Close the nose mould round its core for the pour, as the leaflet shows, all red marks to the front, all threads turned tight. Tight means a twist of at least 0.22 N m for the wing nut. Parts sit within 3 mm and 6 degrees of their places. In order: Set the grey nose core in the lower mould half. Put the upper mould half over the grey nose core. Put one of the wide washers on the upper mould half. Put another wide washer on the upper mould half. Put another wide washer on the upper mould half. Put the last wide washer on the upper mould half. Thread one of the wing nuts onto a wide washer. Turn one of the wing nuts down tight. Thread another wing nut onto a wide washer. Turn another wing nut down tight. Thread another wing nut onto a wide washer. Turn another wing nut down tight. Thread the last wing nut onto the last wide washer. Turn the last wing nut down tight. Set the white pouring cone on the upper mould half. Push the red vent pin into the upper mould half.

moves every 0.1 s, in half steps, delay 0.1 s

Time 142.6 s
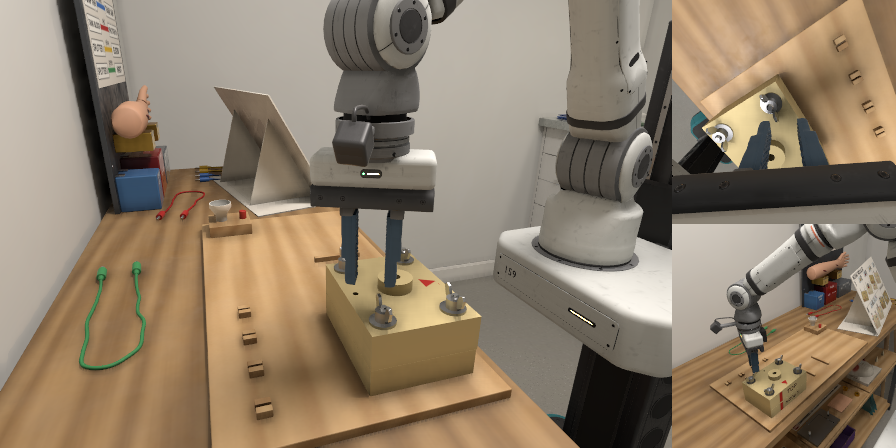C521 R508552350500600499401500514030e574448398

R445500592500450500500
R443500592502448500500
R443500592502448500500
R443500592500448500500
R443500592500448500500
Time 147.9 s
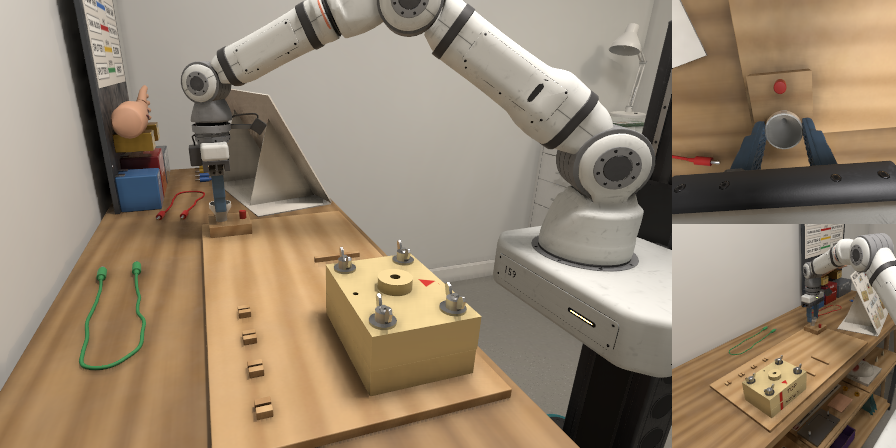C521 R444566453500600500529500404039e531478438

R500500500
hold
hold
R500482500
R500464500
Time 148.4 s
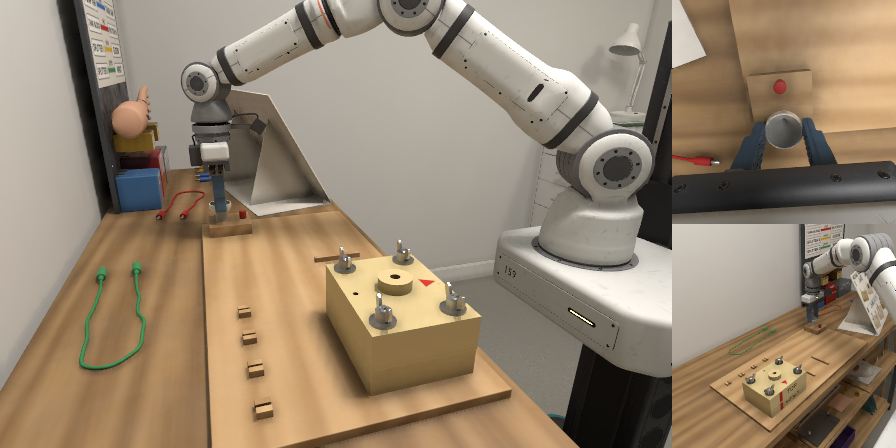C521 R444566453500600500529500404039e531478438

R502450498
R506452494
R517462479
R531476463
R546482445
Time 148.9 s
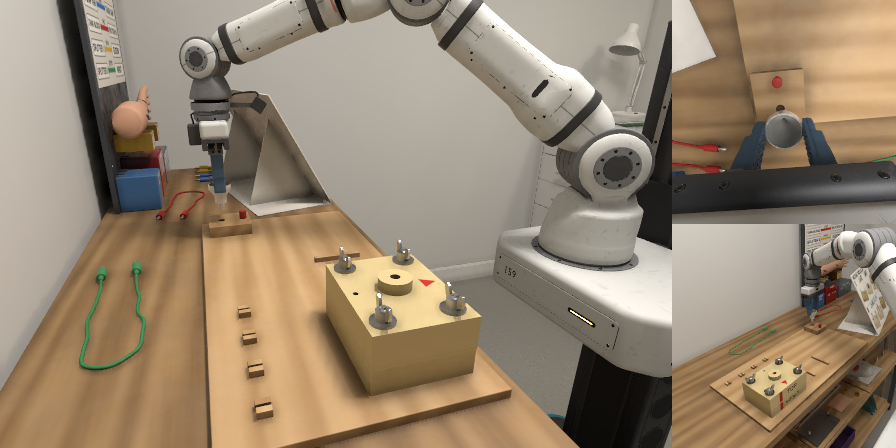C521 R446556451500600500529500404039e534473437

R558482428
R563480420
R565480420
R565482420
R565480420
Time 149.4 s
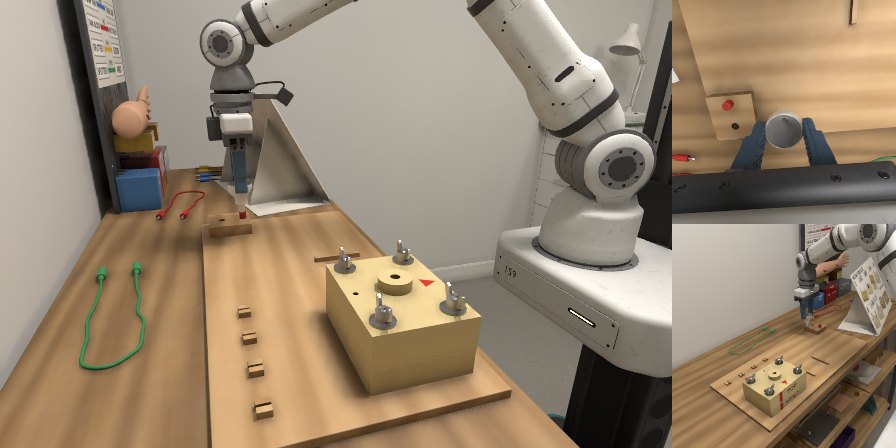C521 R460551433500600500529500404039e547459428

R565480418
R565480420
R565482420
R565482420
R565480420
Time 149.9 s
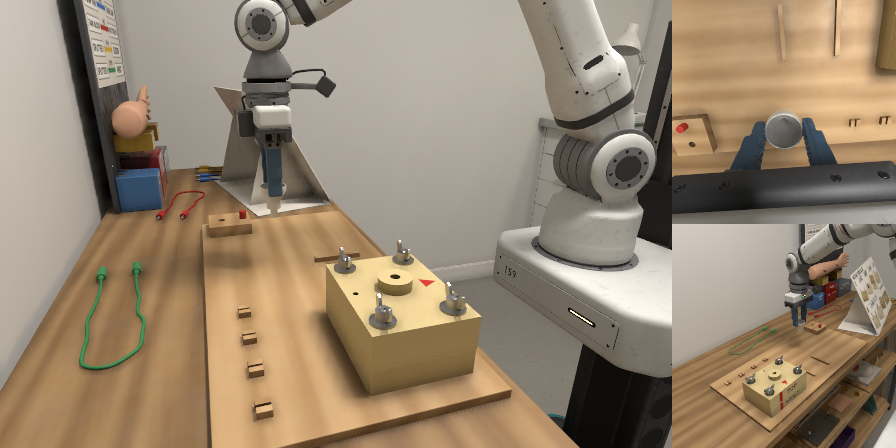C521 R478546411500600500529500404039e562449420

R565480420
R565484418
R565488418
R565492418
R565494420
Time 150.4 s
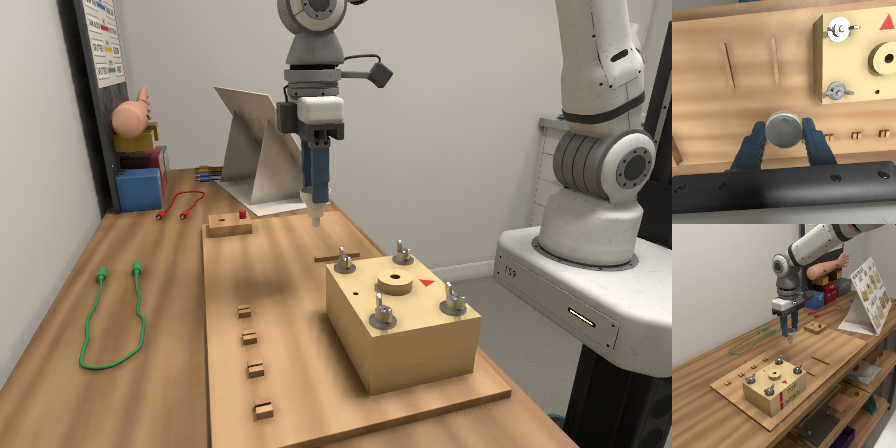C521 R496542389500600500529500404039e576444414

R565496420
R565500420
R558502428
R548504440
R533512459
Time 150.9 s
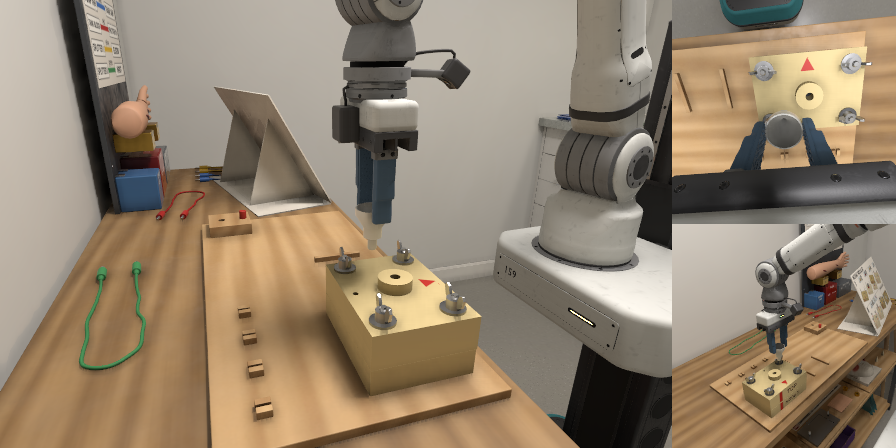C521 R513541368500600500529500404039e585441410

R519520475
R508514490
R502504496
hold
R500500500500500502500
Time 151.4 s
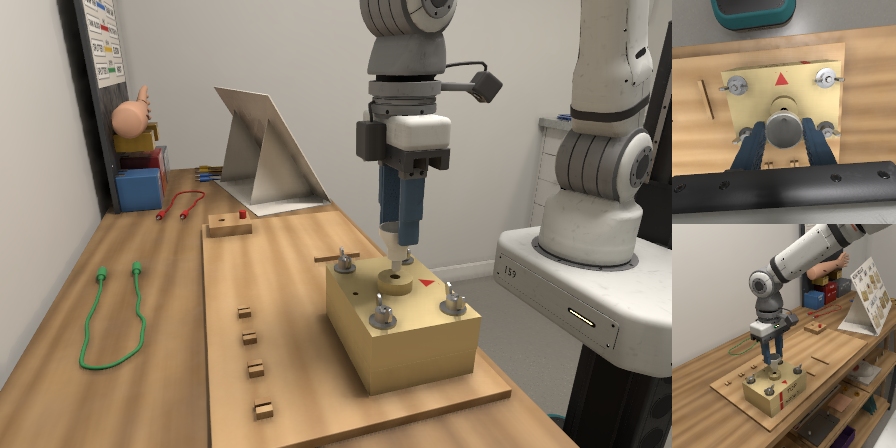C521 R518544361500600499529499404039e585442408

hold
hold
hold
R500504500
R498508500
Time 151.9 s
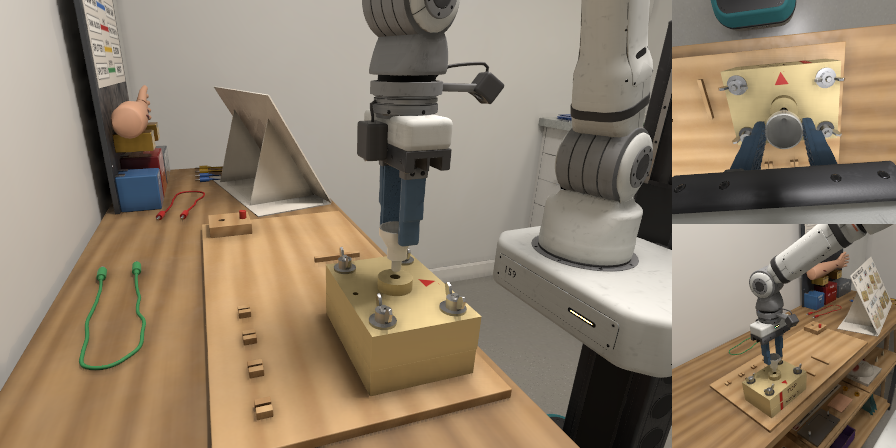C521 R518544361499600500529500404039e586442408

R498510500
R498508500
R500506500
R500506500
R500508500
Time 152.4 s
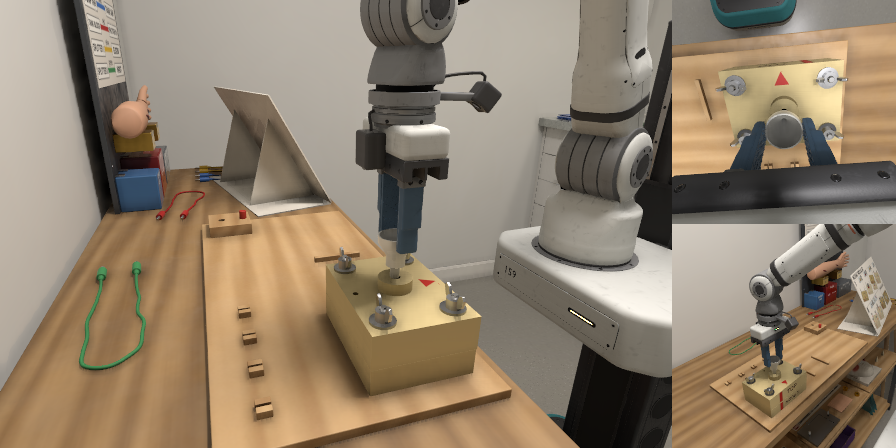C521 R518547361499600500529500404039e584442407

R500510500
R500512500
R500512500
R500510500
R500510500500500500517
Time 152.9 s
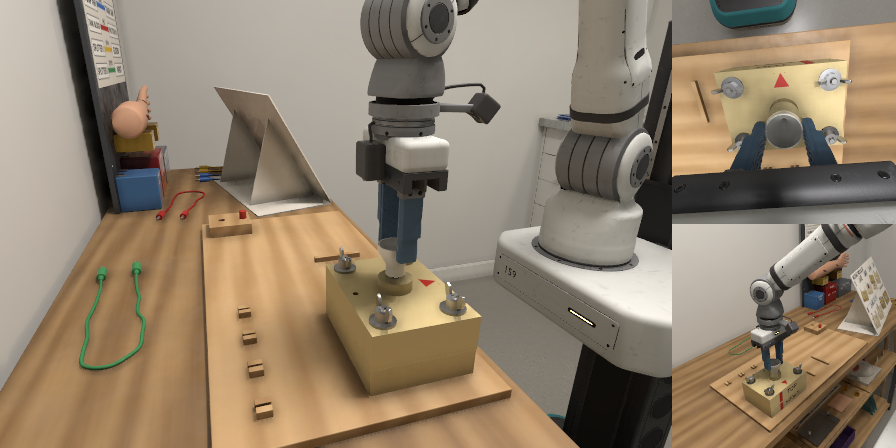C521 R518550361499600500529500404039e583442406

hold
hold
R500500500
hold
hold
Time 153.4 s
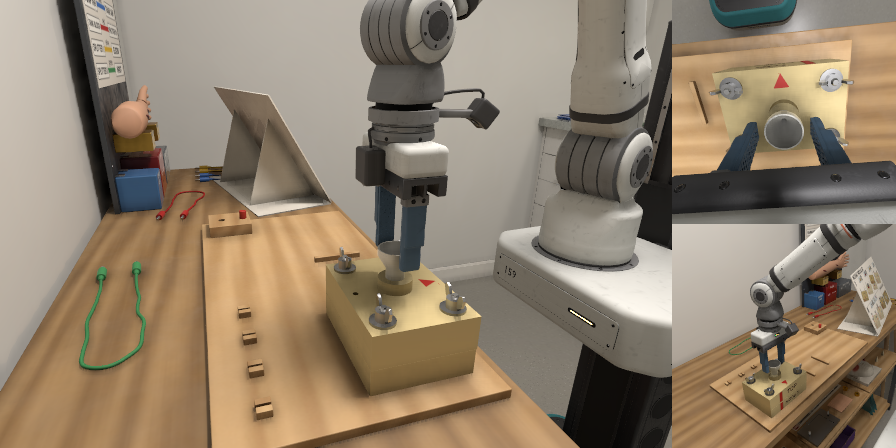C521 R518551361499600500529500404056e583443406

hold
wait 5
R498476502
R494458508500500500470
R487462522
R473480539
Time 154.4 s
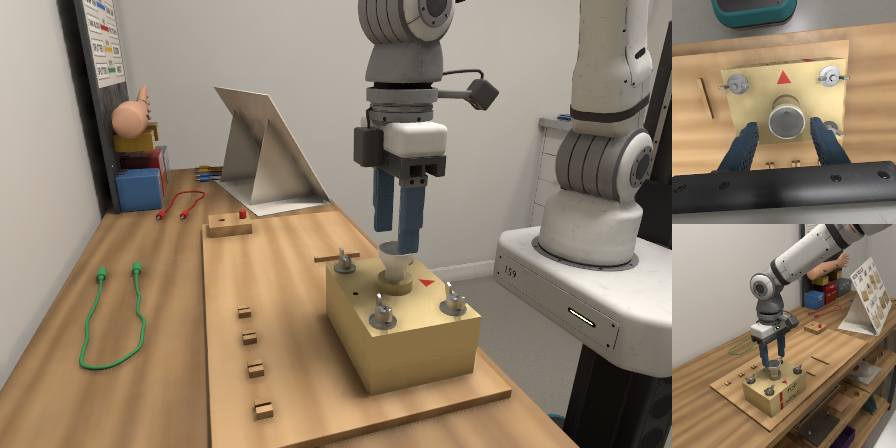C521 R517545362499600499529500404056e585442407

R458494561
R448502578
R443508586
R441512588
R441514588
